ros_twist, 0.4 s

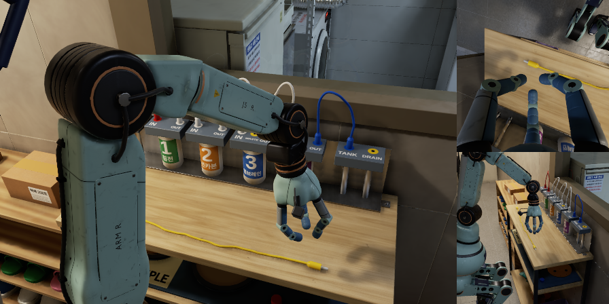R 324 -221 103, -4 -25 -97, 24 94 -25, 25, tips 0 -20 146, 18 10 147, -18 10 146. Base. Camera -277 -303 718, 76 31 -57, 34 -94 -5

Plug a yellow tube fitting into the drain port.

twist: {linear: {x: -0.007, y: -0.011, z: -0.112}, angular: {x: -0.14, y: 0.06, z: 0.39}}
gripper: {position: 0.025}
thumb: {thumb_x: 0.000, thumb_y: 0.000, thumb_z: 0.000}
index: {index_x: 0.000, index_y: 0.000, index_z: 0.000}
middle: {middle_x: 0.000, middle_y: 0.000, middle_z: 0.000}
cmd_vel: {linear: {x: 0.000, y: 0.000}, angular: {z: 0.000}}
